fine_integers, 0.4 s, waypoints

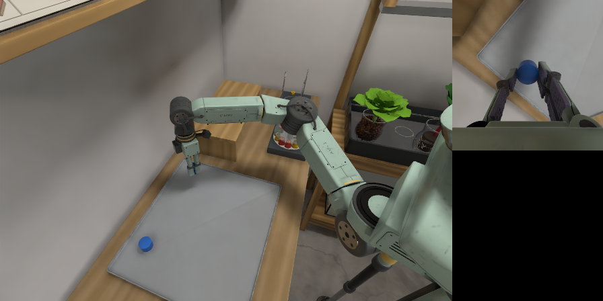R 784 101 112, 1 0 -100, -94 34 -1, 38. Base. Camera 295 427 762, 49 -51 -71, -74 -67 -3
78440,10112,11243,-17993,25666,-18,3837,0,0,0

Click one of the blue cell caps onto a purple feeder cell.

70408,-1718,14090,-16778,26541,18,2931,-2,-2,0
